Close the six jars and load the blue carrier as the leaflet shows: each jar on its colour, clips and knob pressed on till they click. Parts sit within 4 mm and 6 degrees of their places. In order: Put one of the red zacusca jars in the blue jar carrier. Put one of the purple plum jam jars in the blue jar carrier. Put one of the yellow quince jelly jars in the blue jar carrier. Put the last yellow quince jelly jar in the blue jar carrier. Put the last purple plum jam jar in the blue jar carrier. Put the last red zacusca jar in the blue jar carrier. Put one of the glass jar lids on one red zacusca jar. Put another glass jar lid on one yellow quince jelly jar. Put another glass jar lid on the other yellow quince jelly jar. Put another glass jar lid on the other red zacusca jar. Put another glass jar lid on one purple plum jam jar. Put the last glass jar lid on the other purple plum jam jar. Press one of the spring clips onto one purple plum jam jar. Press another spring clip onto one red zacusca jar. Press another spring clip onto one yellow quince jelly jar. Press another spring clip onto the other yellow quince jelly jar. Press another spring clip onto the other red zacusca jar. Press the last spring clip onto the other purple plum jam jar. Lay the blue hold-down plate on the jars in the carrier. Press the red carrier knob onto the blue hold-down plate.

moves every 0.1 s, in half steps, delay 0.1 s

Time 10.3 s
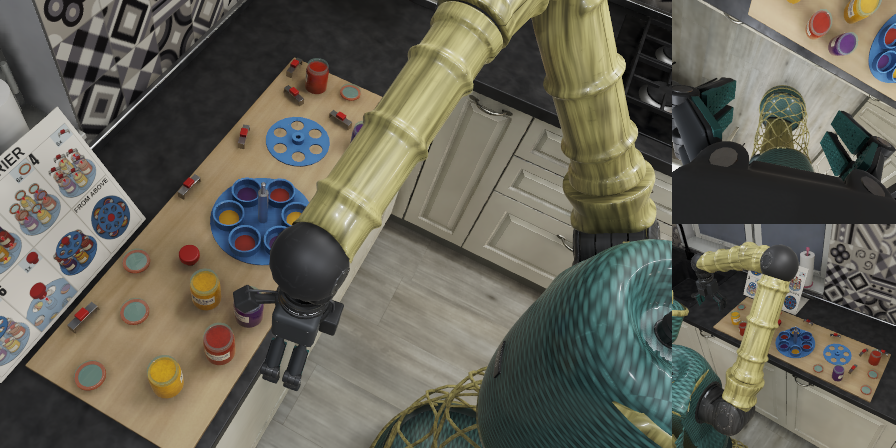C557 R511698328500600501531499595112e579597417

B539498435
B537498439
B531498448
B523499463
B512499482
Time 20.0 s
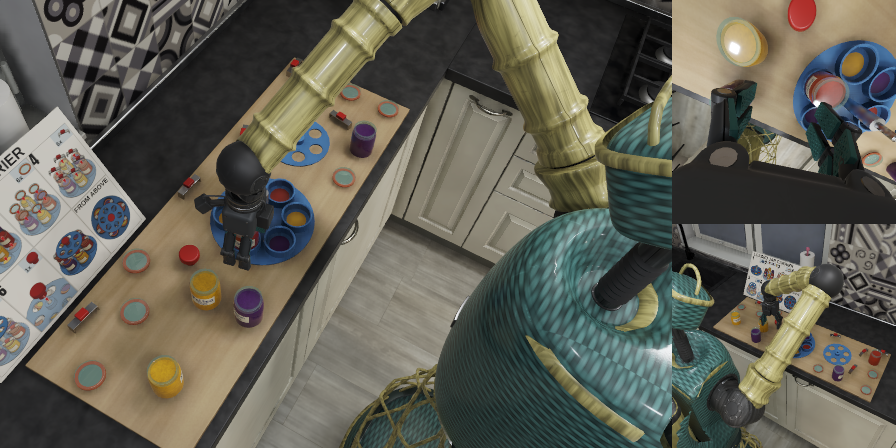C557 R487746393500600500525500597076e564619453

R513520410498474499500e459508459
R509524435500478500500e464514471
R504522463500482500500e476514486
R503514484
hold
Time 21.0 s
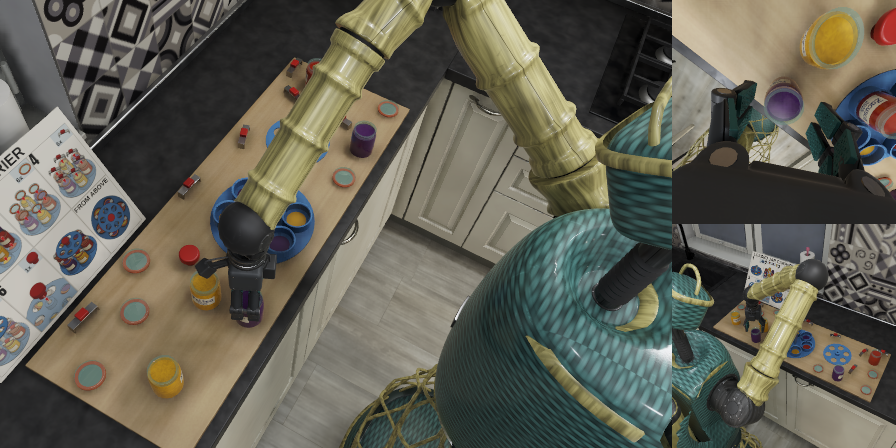C557 R490755373500600500503500600076e553622442

R500542500e481520498
R502532501
R502520501
R500508500
hold
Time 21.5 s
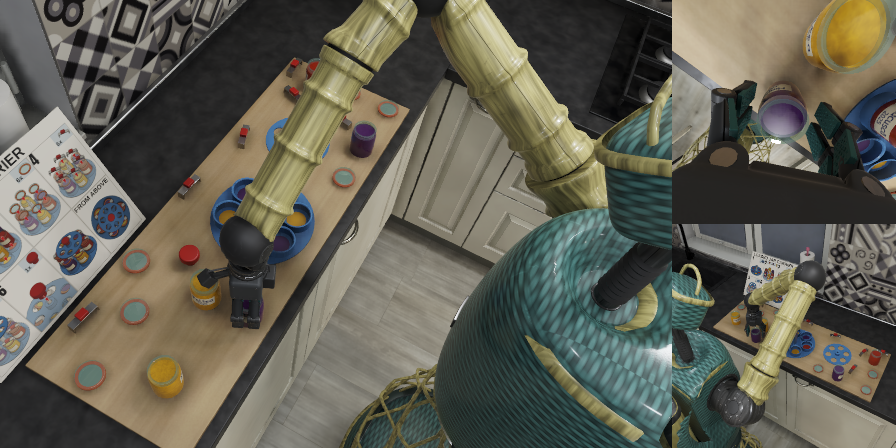C557 R490763373500600500503500600076e549626441

hold
R500500500499500502460
R500500500500500500460
R501500498500500500460
R501500498500498500460
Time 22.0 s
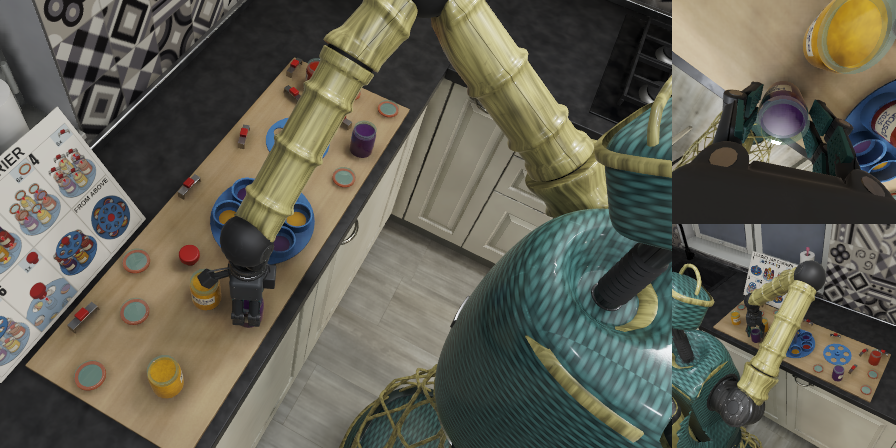C557 R490763373500600500503500600063e549626441

R500502500500500500490
R500500500500500500490
R505492504500496500490
R514476511500488500500
R530460529500480500500
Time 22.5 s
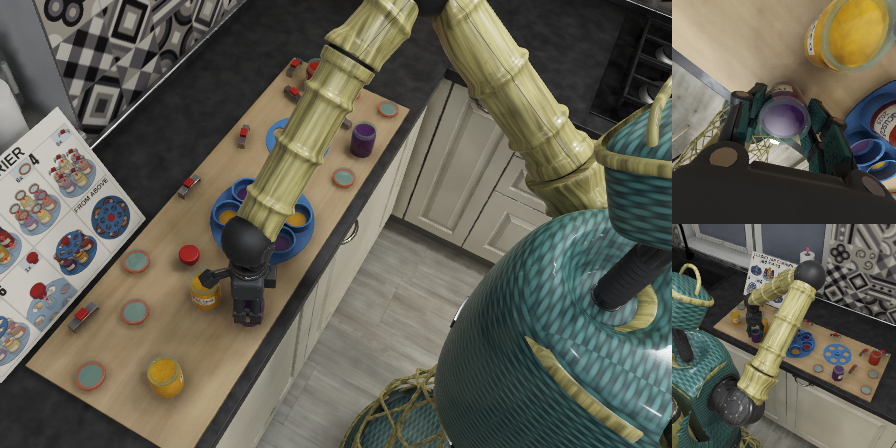C557 R490762373500600500500500600054e549626441

R548450549500472500500e563484569
R556452568498470499500e576490584
R550460581498470499500e581496588
R538468590501470498500e580504585
R525474594501470498500e576514581
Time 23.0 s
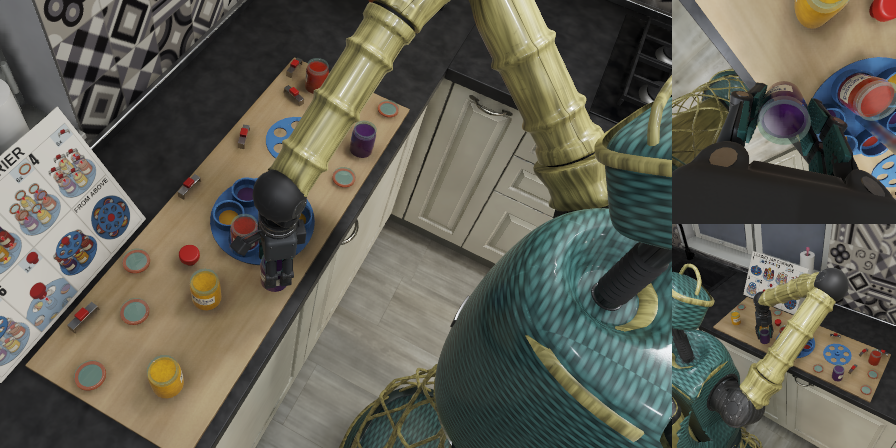C557 R502751390499600499475501597054e566622459

R509482597501470498500e565524575
R496492594501468498500e551532567
R490506577500472500500
R491514547502478501500
R494514521503486500500
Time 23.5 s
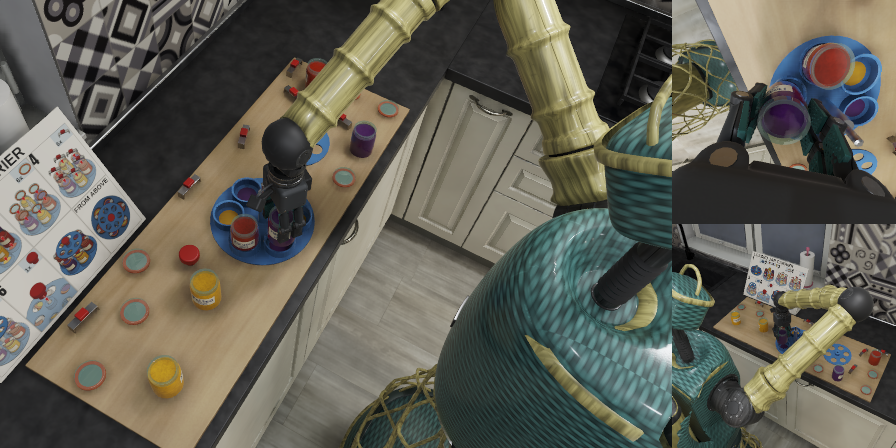C557 R503749413500600499450501586054e582629478

hold
hold
R500498500
hold
R498510499
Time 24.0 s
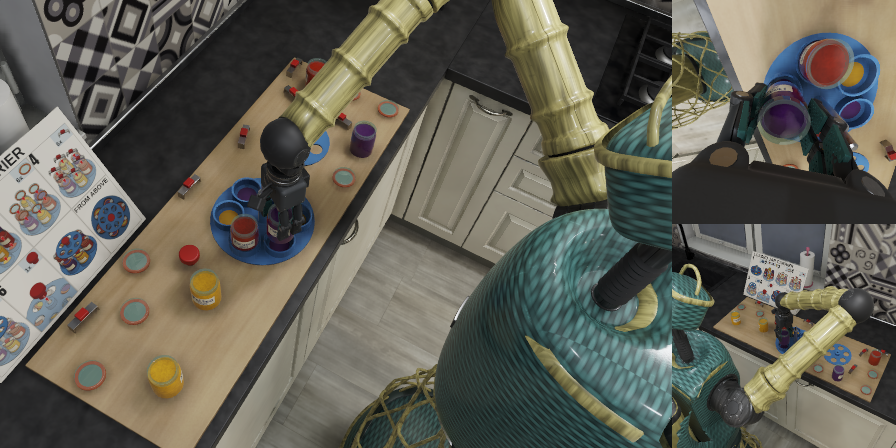C557 R503751414500600500446500584054e582631479

R500530497
R498542499e479520504
R498538499
R500528500
R501522498
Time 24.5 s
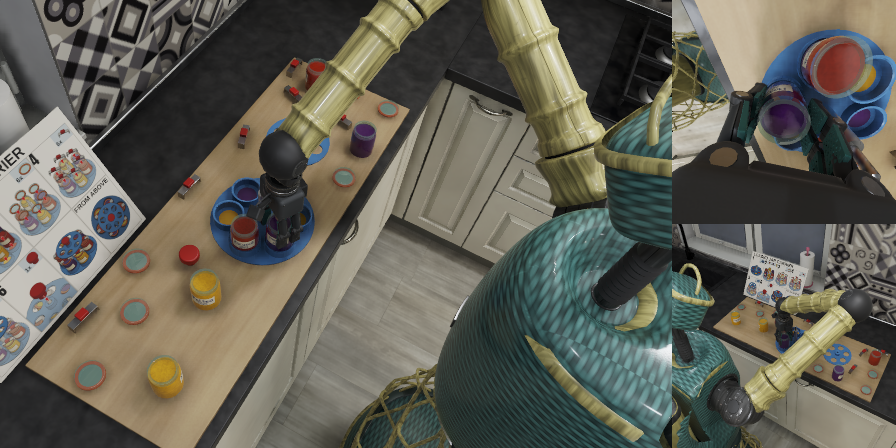C557 R502759414500600500446500584054e578634479

R501514498
R500506500
hold
hold
R500502500500500500513
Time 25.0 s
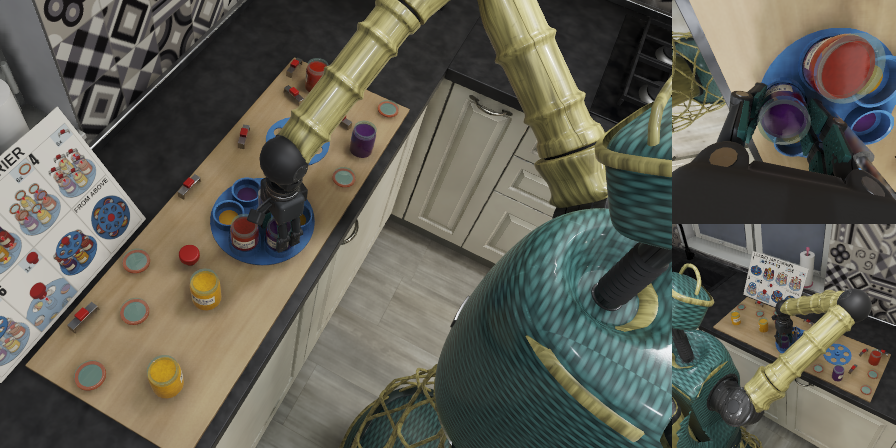C557 R503762414500600500446500584054e576635479

hold
hold
hold
R501482498
R501454498e523484503
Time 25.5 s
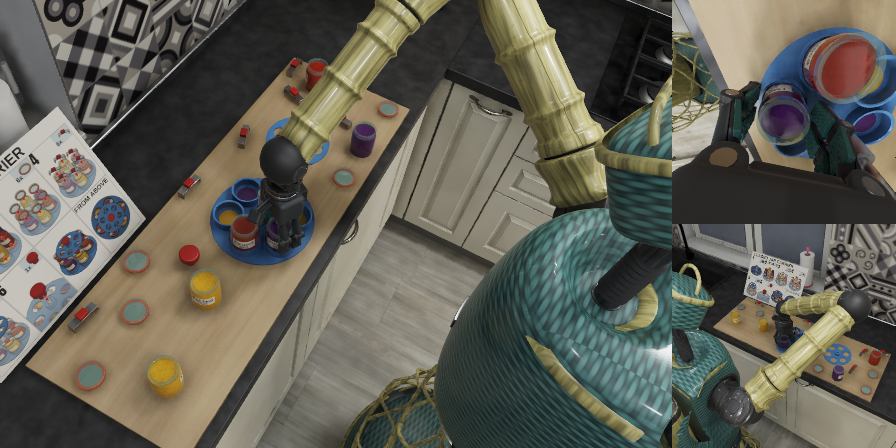C557 R503762414500600500446500584067e576635479

R498436496e527476498
R493434487e521474493
R479446465500500500509e493478479
R460466437e459486459
R447482416500498500500e434492445
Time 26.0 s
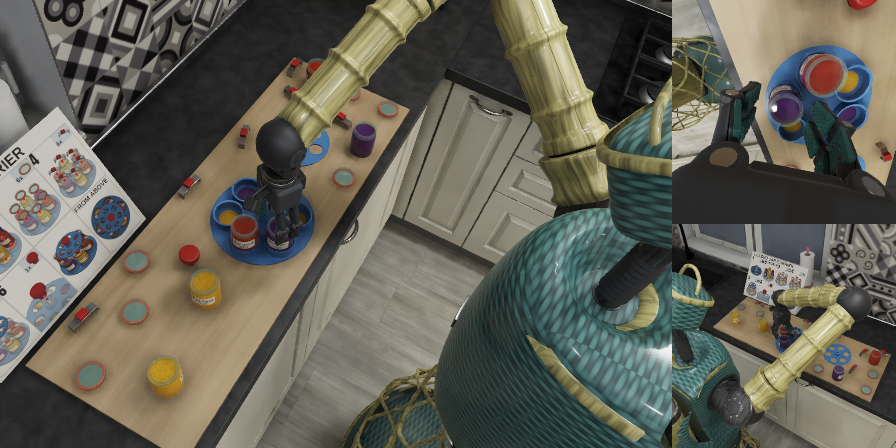C557 R500747409499600500446500584071e580630477

R443492405e423496436
R444494404e421500432
R443498405e425506430
R441502404e427510428
R441504404500498500500e429512428
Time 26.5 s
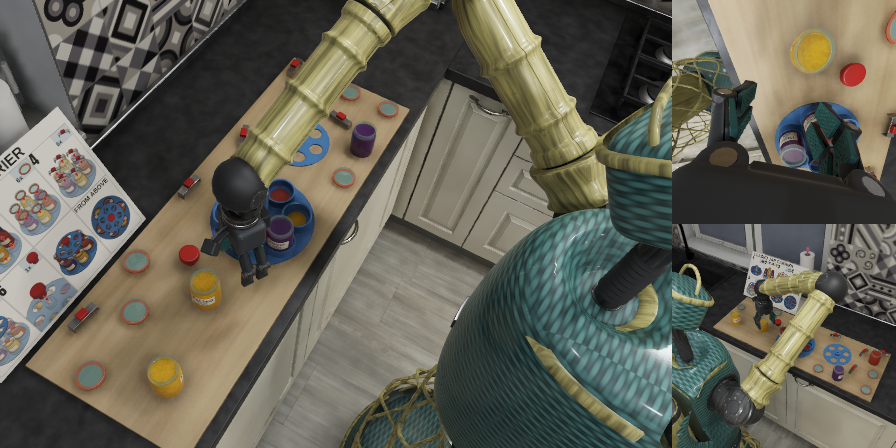C557 R486745387500600500445500584076e561629460

R443504405e434514426
R443506405e436518426
R443506405e439522426
R443510405e442524425
R444512407499498502500e445528422
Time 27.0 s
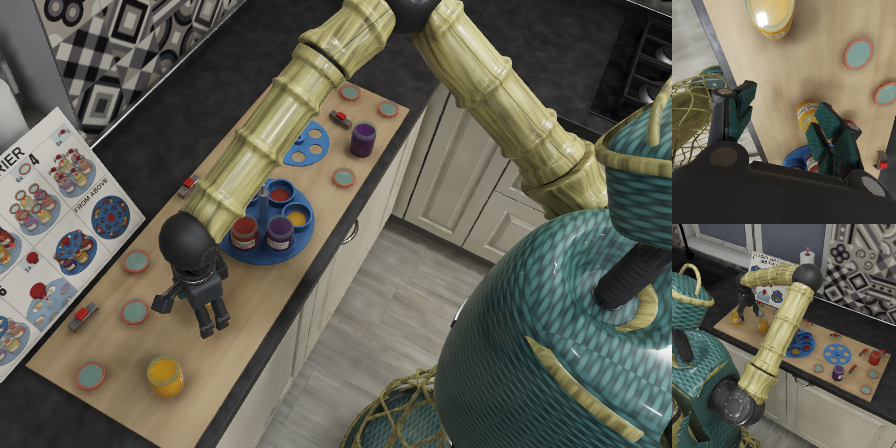C557 R469747359501600500445500583076e542633439

R443512408e449530420
R448516417e455532428
R460520435e464530443
R474516459
R490508484
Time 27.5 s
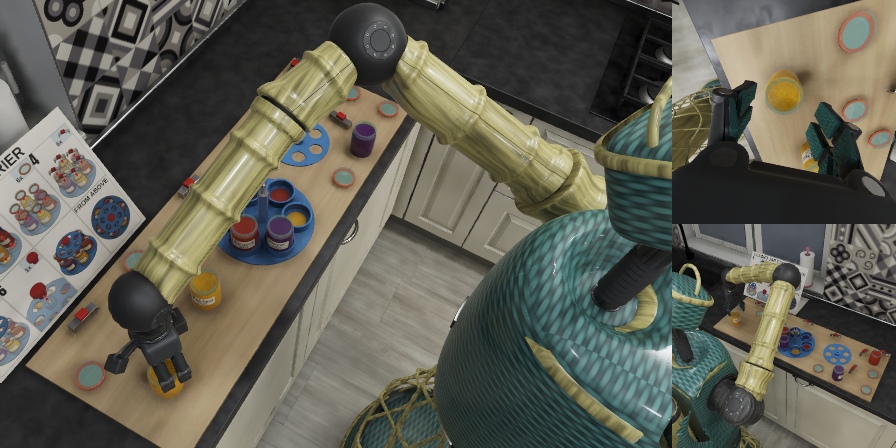C557 R456751337501600500444500583076e529642419

hold
hold
hold
R499520502
R499540502
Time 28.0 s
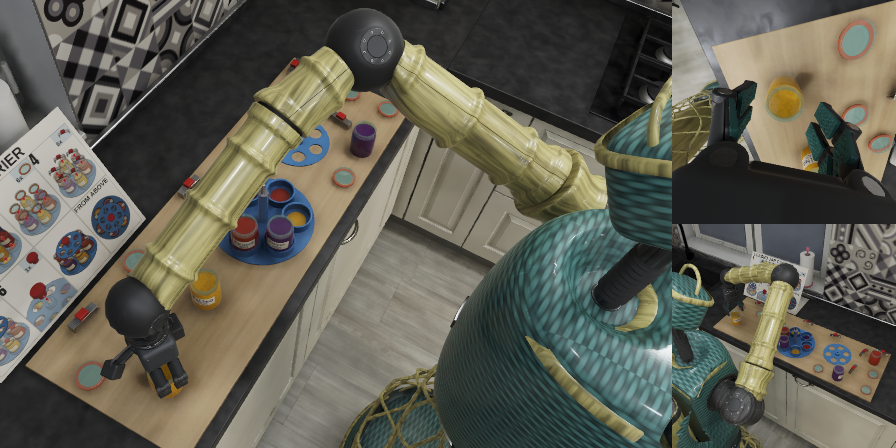C557 R455752336500600500444500583076e528643417

R499548502
R500546500e488524498
R501534498e490520500
R500522500e494512501
R500510500
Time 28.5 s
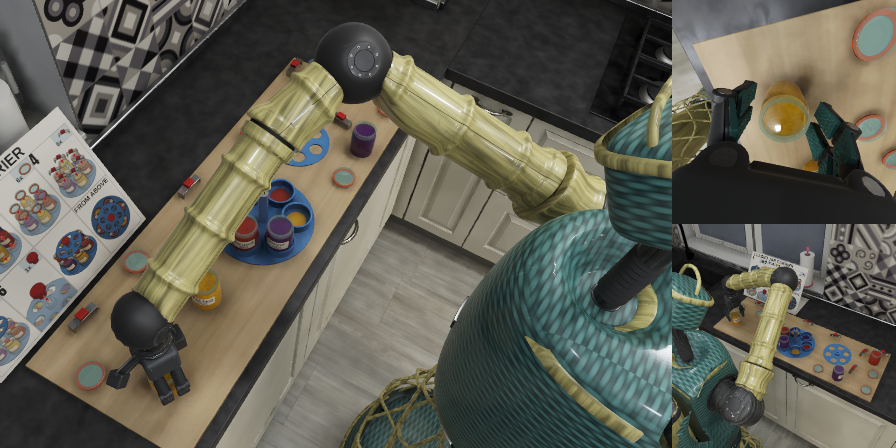C557 R455762337500600500444500583076e525648416

hold
hold
R500498500500498500460
R500498500500498500460
R500500500500500500460
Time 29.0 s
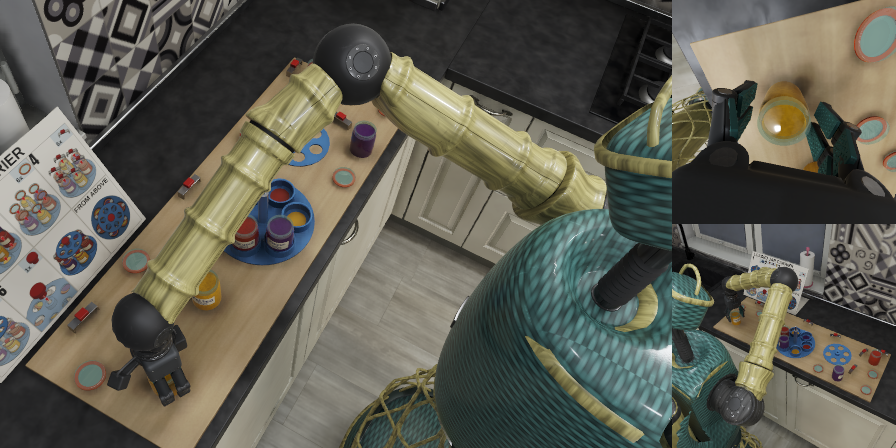C557 R455763337500600500443500582070e525649416

R500500500500500500460
R500500500499500502490
R500500500500500500490
R499498502500500500490
R493486512500494500500
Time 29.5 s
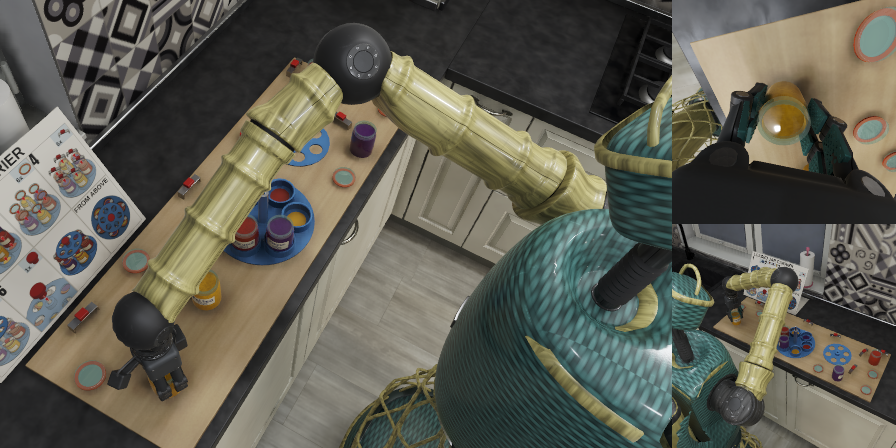C557 R455763337500600499443500582053e525649416

R485472529500484500500
R472464554500476500500
R463462575500472500500e512512556
R459466590500472500500e514516565
R462474595502472501500e517514562
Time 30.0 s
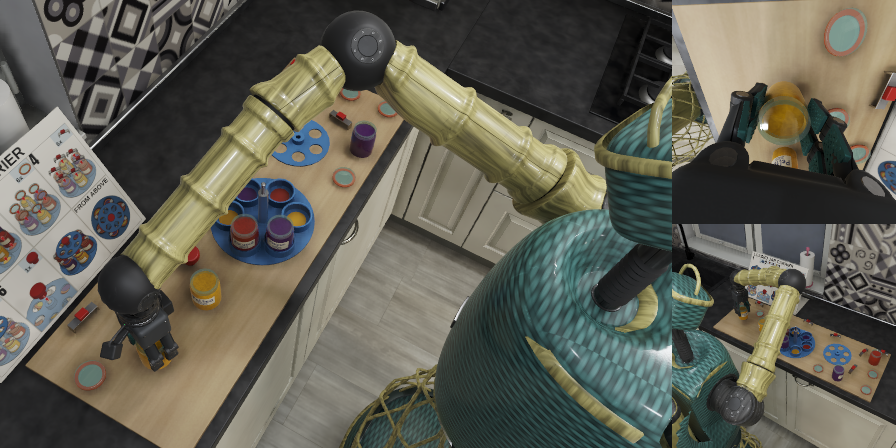C557 R448756350500600499429501570053e527649425

R470476599502474501500e521510560
R478478598500476500500e522510562
R488480601500478500500e528506564
R497482603500478500500e533502565
R510484603502476501500e537502568
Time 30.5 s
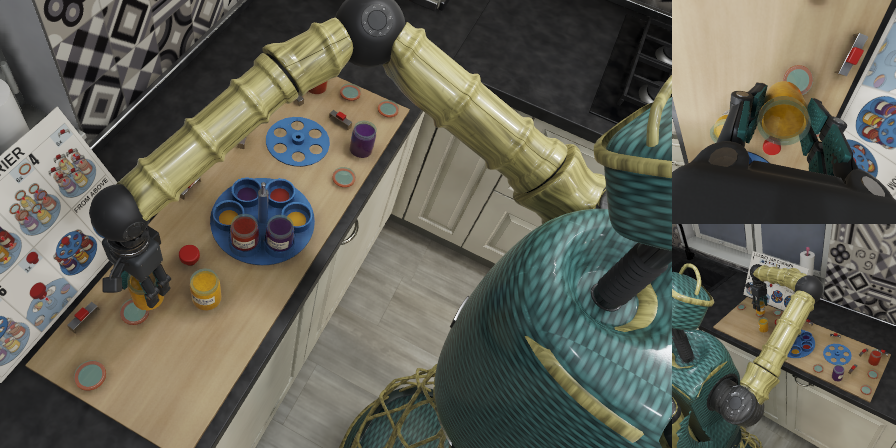C557 R442751377500600499414500552053e533653442

R518484602502476501500e543500571
R531488599500478500500e548498572
R539490595501478498500e553496571
R550492591501476498500e560496572
R560494584500476500500e566496571
